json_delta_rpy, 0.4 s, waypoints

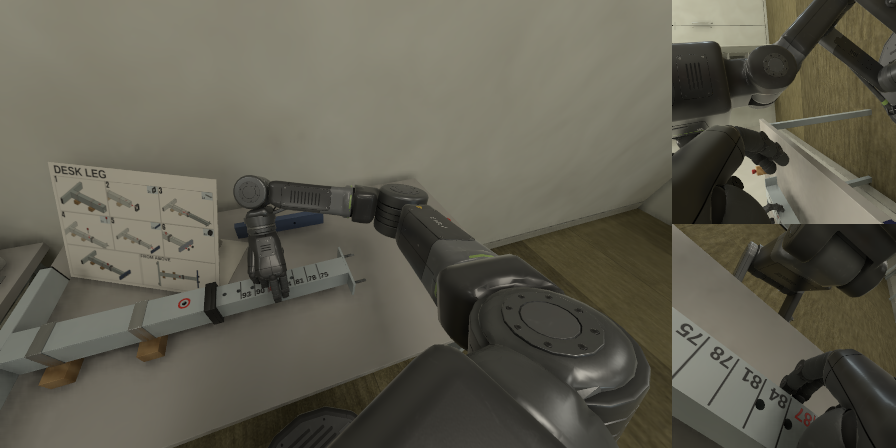R 401 -141 73, 1 4 -100, -94 33 1, 43, tips 15 19 124, 24 77 125, 7 77 126, -10 43 56, -22 42 51. L 217 391 174, 49 -57 -66, 77 64 1, 81, tips 15 2 124, 23 -94 125, 6 -95 125, -10 -41 66, -22 -40 59. Base. Head -37 42. Camera 80 -50 579, 56 -45 -70, -61 -79 3

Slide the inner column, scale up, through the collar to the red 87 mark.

{"right": {"position": {"x": 21.8, "y": 62.4, "z": 3.6}, "rotation": {"roll": 0.1, "pitch": -0.1, "yaw": 0.0}, "grip": 0.30, "thumb": {"thumb_x": 3.6, "thumb_y": 40.5, "thumb_z": -15.1}, "index": {"index_x": -1.8, "index_y": -23.2, "index_z": -5.8}, "middle": {"middle_x": -1.5, "middle_y": -22.0, "middle_z": -7.6}, "ring": {"ring_x": -0.1, "ring_y": 0.3, "ring_z": -0.1}, "little": {"little_x": 0.4, "little_y": 0.0, "little_z": 0.0}}, "left": {"position": {"x": -0.1, "y": 0.5, "z": -0.3}, "thumb": {"thumb_x": 0.1, "thumb_y": 0.8, "thumb_z": 0.2}, "index": {"index_x": 0.0, "index_y": -0.9, "index_z": 0.0}, "middle": {"middle_x": 0.1, "middle_y": -0.6, "middle_z": 0.2}, "ring": {"ring_x": 0.0, "ring_y": 0.0, "ring_z": 0.2}, "little": {"little_x": 0.3, "little_y": 0.1, "little_z": -0.6}}}
